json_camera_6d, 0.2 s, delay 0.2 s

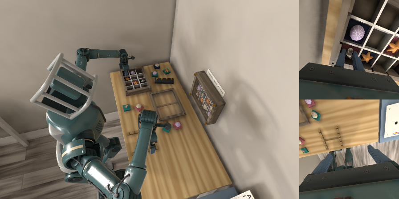R -3 203 935, 0 62 78, 28 75 -60, 110. L -205 -225 1637, 0 62 78, 37 73 -58, 22. Base. Camera 1180, 0 -62 -78
{"right": {"position": [-0.003, 0.203, 0.935], "rotation": [0.960, -0.217, 0.174, 0.278, 0.753, -0.596], "gripper": 0.110}, "left": {"position": [-0.205, -0.225, 1.637], "rotation": [0.930, -0.290, 0.228, 0.369, 0.725, -0.581], "gripper": 0.022}, "base": [0.000, 0.000, 0.000]}

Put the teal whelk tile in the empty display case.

{"right": {"position": [-0.003, 0.203, 0.935], "rotation": [0.960, -0.217, 0.174, 0.278, 0.753, -0.596], "gripper": 0.110}, "left": {"position": [-0.205, -0.238, 1.617], "rotation": [0.936, -0.277, 0.218, 0.352, 0.730, -0.585], "gripper": 0.028}, "base": [0.000, 0.000, 0.000]}
